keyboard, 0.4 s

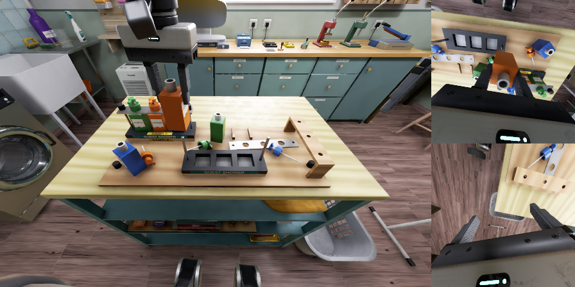R 373 153 200, 0 100 0, -43 0 90, 110. L -90 151 286, 0 100 0, -99 0 12, 45. Base. Head 5 46. Camera 396, 0 72 70, 100 0 0

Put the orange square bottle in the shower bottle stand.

L> d42 r3 s5 e30 x5
